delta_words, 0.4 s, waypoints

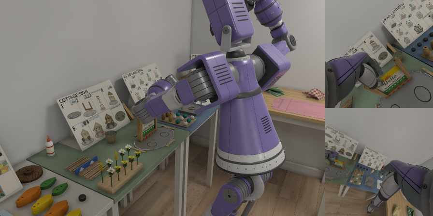R 370 211 1530, 0 100 0, -68 0 73, 96, tips 15 -12 123, 21 106 124, 4 106 125, -13 107 122. L -56 613 1445, -15 99 5, 79 15 -60, 14, tips 15 -32 124, 23 -61 126, 6 -61 125, -10 -40 66. Base. Camera 799, 0 39 92, 100 0 0

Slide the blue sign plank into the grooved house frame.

R right 0 L left 83 up 15 near 134 ccw 2 tipright 1 close 1t500499500i499499500m500500500r500500500 B500500500
